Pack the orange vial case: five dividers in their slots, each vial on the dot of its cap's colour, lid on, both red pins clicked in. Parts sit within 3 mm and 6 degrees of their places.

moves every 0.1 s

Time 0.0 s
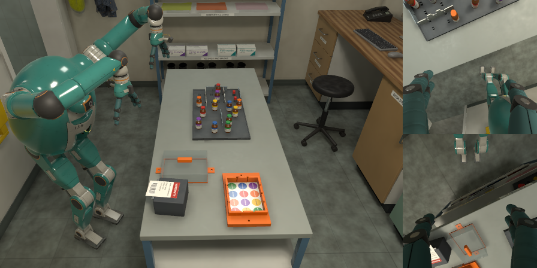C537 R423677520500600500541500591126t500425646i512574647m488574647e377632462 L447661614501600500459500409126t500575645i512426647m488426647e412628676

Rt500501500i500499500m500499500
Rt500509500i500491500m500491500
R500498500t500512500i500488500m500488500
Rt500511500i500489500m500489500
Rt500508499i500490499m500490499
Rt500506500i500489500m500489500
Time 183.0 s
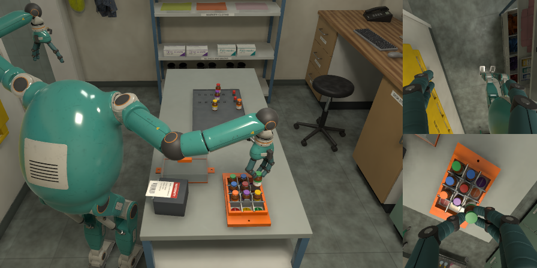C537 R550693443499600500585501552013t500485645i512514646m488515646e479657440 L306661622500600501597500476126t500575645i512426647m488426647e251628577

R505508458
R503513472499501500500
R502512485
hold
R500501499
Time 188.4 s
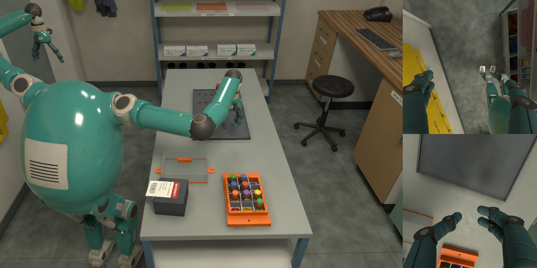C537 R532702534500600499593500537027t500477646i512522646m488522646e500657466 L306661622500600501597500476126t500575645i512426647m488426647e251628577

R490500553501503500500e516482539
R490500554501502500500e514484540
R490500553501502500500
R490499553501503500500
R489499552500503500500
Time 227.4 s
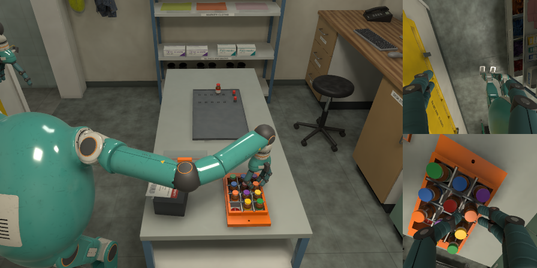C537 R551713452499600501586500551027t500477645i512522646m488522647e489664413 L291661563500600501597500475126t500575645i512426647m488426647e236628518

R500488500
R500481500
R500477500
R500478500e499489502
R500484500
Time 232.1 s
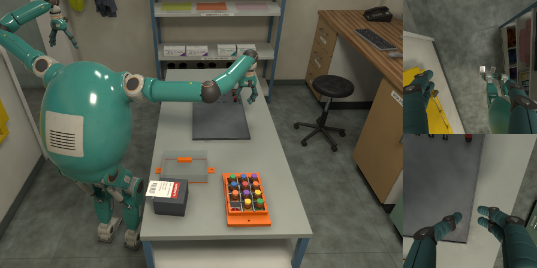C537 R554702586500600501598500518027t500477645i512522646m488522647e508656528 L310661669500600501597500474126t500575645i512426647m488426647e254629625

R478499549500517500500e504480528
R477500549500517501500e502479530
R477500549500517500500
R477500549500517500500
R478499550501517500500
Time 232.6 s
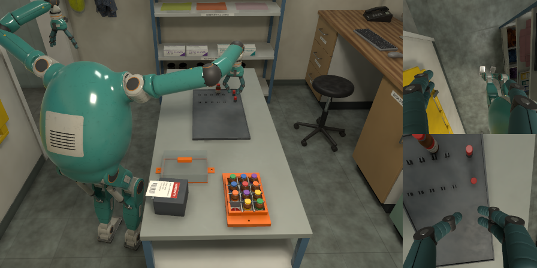C537 R542702612500600500599500486027t500477645i512522646m488522647e509644545 L310661669500600501597500474126t500575645i512426647m488426647e254629625

R478500549501517500500
R477500549500516501500
R477500549500516501500
R478502549500515500500
R479505546500513500500
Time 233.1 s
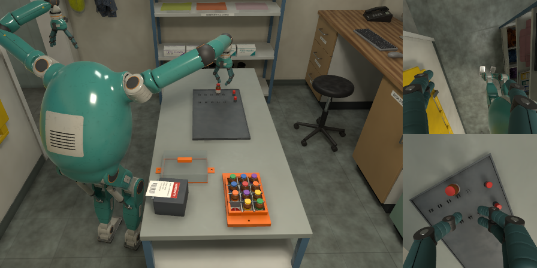C537 R530702639500600500590500457027t500477645i512522646m488522647e503633570 L310661669500600501597500474126t500575645i512426647m488426647e254629625

R484510535500507500500
R489512523e493505522
R495508511501500500500
R499503503
hold
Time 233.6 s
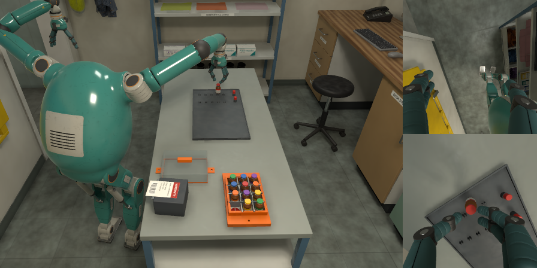C537 R525706650500600500587500452027t500477645i512522646m488522647e499634581 L310661669500600501597500474126t500575645i512426647m488426647e254629625

hold
R501507500
R501515501500501500500
R501517501
R501512501
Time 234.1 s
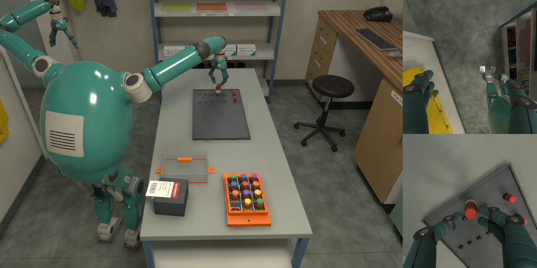C537 R525710650500600500587500451027t500477645i512522646m488522647e499635582 L310661669500600501597500474126t500575645i512426647m488426647e254629625

R500506500
R500502500
hold
R500500500
Rt500504500i500497500m500496500
Rt500505500i500496500m500495500
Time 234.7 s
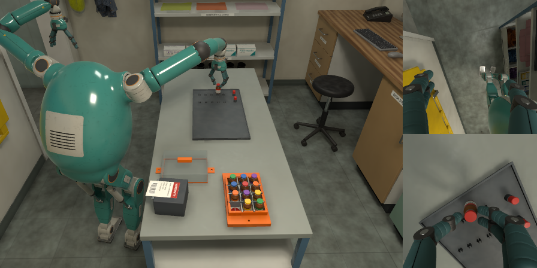C537 R525713650500600500587500451026t500478645i512521646m488521647e499636583 L310661669500600501597500474126t500575645i512426647m488426647e254629625

Rm500495500
Rt500504500i500496500m500496500
Rt500501500i500499500m500499500
Rt500504499i500498500m500497499
Rt500507497i500496499m500494498
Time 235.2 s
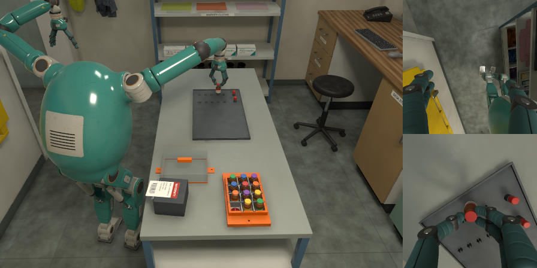C537 R525712650500600500587500451017t500483645i512517646m488517647e499636583 L310661669500600501597500474126t500575645i512426647m488426647e254629625

Rt500505498i500497499m500496498
Rm500495498
Rt500505498i500496499m500494498
Rt500507497i500496498
hold
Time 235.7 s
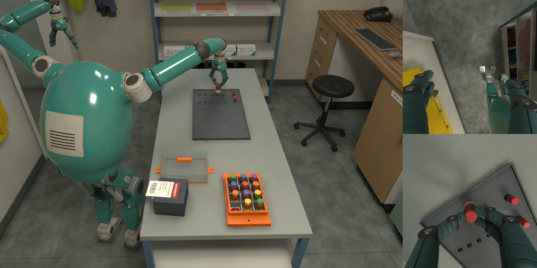C537 R525712650500600500587500451014t500484645i512516646m488516646e499636583 L310661669500600501597500474126t500575645i512426647m488426647e254629625

Ri500495499m500493498
R500499500t500507498
R500491500i500495499
R500481500
R500469500
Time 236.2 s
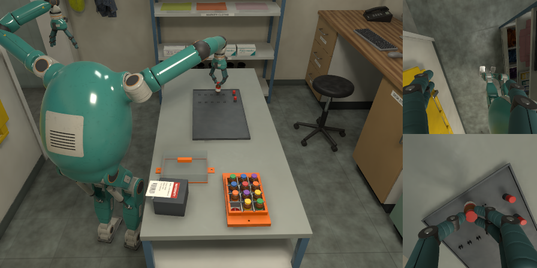C537 R525709650500600500587500451014t500485645i512515646m488516646e499635582 L310661669500600501597500474126t500575645i512426647m488426647e254629625

R500460500
R500463500
R499472500
R499486500
R500496500
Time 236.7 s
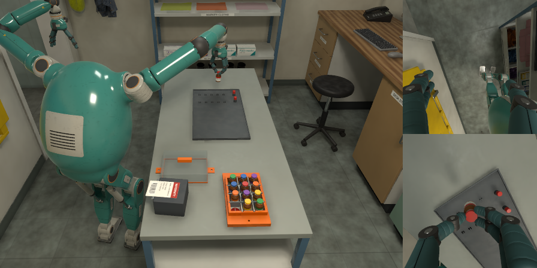C537 R525693650500600500587500451014t500485645i512515646m488516646e497630581 L310661669500600501597500474126t500575645i512426647m488426647e254629625

hold
R500500500
B499500500
B495500500
B487499500
B477498500
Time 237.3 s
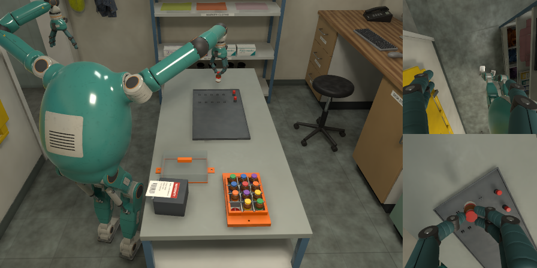C537 R525693648500600500587500451014t500485645i512515646m488516646e497630579 L309661668500600501597500474126t500575645i512426647m488426647e253629623

B467497500
B459496499
B452496499
B445495500
B440495500
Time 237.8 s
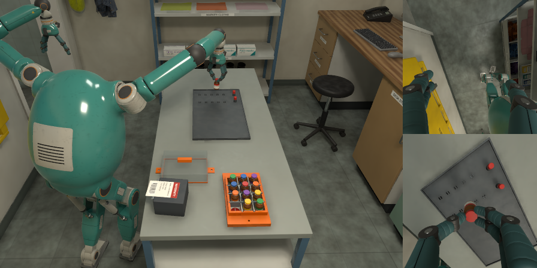C537 R522693628500600500587500451014t500485645i512515646m488516646e493630556 L306661648500600501596500474126t500575645i512426647m488426647e249629601

B436494499
B433494499
B431494500
B431494500
B431494499
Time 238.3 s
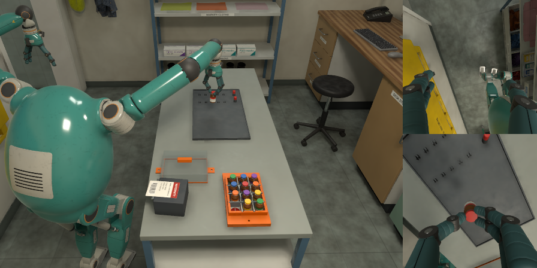C537 R516693593500600500587500451014t500485645i512515646m488516646e486630520 L300661613500600501596500474126t500575645i512426647m488426647e243629565

B434495499
B438495499
B443495500
B450495500
B457496500
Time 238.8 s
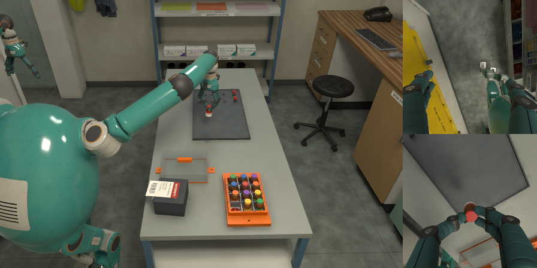C537 R509693556500600500587500450014t500485645i512515646m488516646e481630488 L293661577500600501596500473126t500575645i512426647m488426647e238629533

B465497499
B473498499
B483499500
B492499500
hold
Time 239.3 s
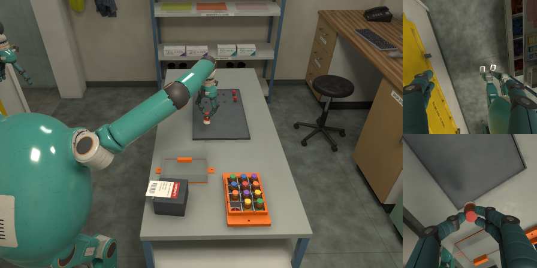C537 R507692543500600500587500450014t500485645i512515646m488516646e478630475 L291661564500600501596500473126t500575645i512426647m488426647e235629521

hold
hold
hold
Rt500506498i500494498
hold
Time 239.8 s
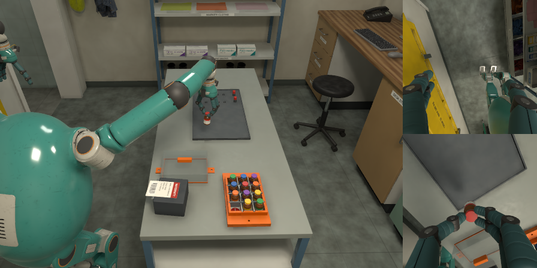C537 R507693544500600500587500450014t500485645i512515646m488516646e478630475 L292661565500600501596500473126t500575645i512426647m488426647e235629521

hold
R502497489
R505495475
R509495461500503500500
R511498451500505500500
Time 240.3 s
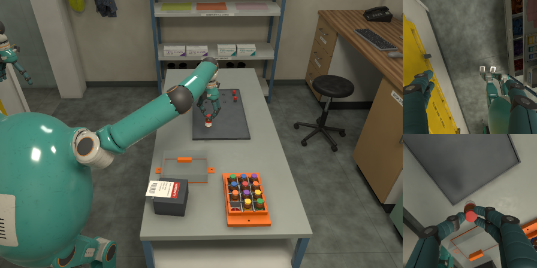C537 R509691534500600500586500449014t500484645i512515646m488515646e482630464 L292661565500600501596500473126t500575645i512426647m488426647e235629521

R511500447500507500500
R511501447500508500500
R511500447499508500500t500508497i500494497
R511500446499508501500t500509497i500493497m500492498
R512500446499508501500t500510496i500492497m500491497e504538458
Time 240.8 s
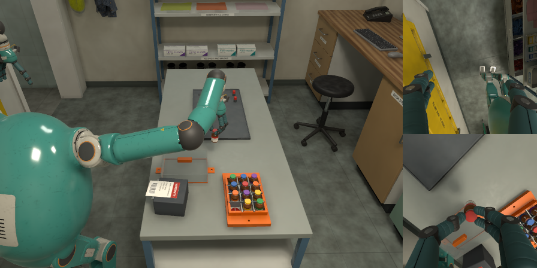C537 R514691509500600500579500439013t500484645i512515646m488515646e491647436 L292661565500600501596500473126t500575645i512426647m488426647e235629521

R512500446499508500500e500533463
R511500447499508500500t500511496m500490497e495523463
R511501447499508500500e491510463
R511500447499508500500e487501461
R511499446499508500500t500507498i500495499m500493498e484495461
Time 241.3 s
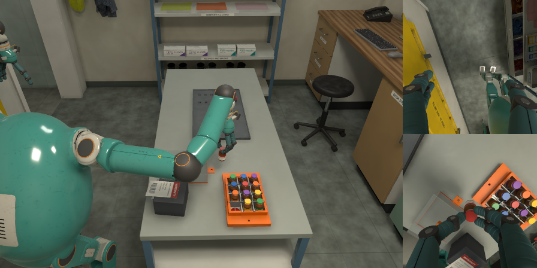C537 R521692477500600500568500426013t500485645i512515646m488515647e487658415 L292661565500600501596500473126t500575645i512426647m488426647e235629521

R511499447499508500500t500506498m500494498e482491463
R511500447499508500500i500496498e483495468
R511500448499508500500t500505498i500496498m500495498
R511500447500507500500i500497498
R511504448500507500500t500504499i500497499m500496498
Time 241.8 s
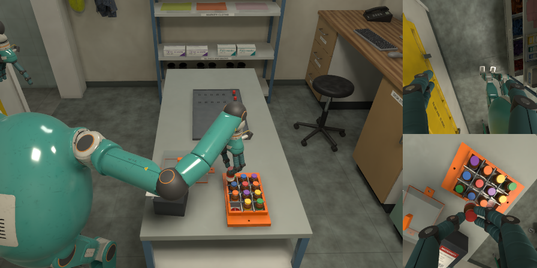C537 R527691448500600500556500417014t500484645i512515645m488515647e478658398 L292661565500600501596500473126t500575645i512426647m488426647e235629521

R510508451499506500500t500505498m500495498
R507513464499503500500t500506498i500496499m500494498
R505516479t500507498
R502511492
R500504498
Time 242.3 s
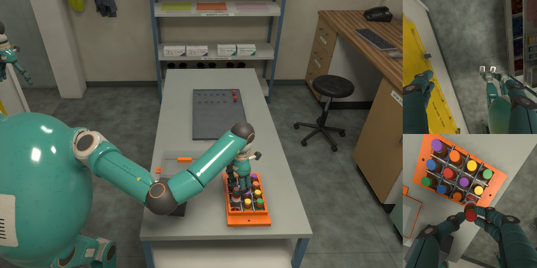C537 R530697432500600499552500414014t500484646i512515646m488515646e473662390 L292661565500600501596500473126t500575645i512426647m488426647e235629521

hold
R500500500t500505498
R500501500i500497499m500495498
R501508500t500504498
R501516500500501499500
R501523500501501499500t500505498
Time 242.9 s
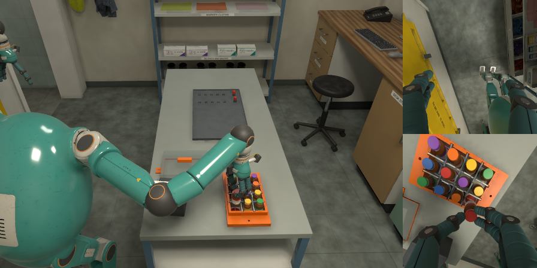C537 R530700432500600499552499414014t500484645i512515646m488515646e473663390 L292661565500600501596500473126t500575645i512426647m488426647e235629521

R500526500t500507498i500496499e494509494
R500525500t500508497i500495498m500494498
R500520500m500493498
R500514500
R500509500
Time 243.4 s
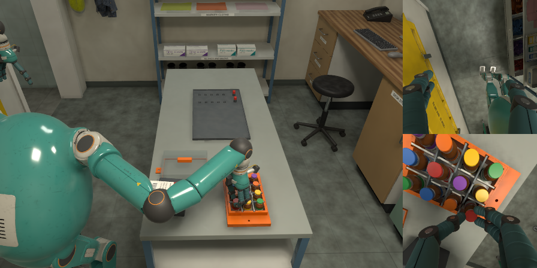C537 R531712432500600500551500414013t500484645i512515646m488515646e471668388 L292661565500600501596500473126t500575645i512426647m488426647e236629521

hold
hold
Rt500508497i500494498m500492497
Rt500510496i500493498m500491497
R500500500
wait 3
Rt500509497i500494498m500492497
Rt500504499i500498499m500497499
Rt500499500i500501500m500501500
Rt500498500i500502500m500502500
Rt500497500i500503500m500503500
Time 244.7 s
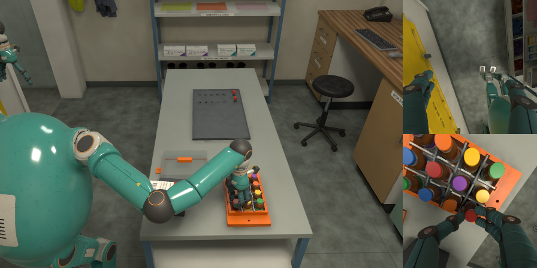C537 R531713432501600500551500414016t500483645i512516646m488516647e471668388 L292661565500600501596500473126t500575645i512426647m488426647e236629521

Rt500496500i500504500m500504500
Rt500495500i500505500m500505500
Ri500503501
Ri500502501
hold
Ri500501500
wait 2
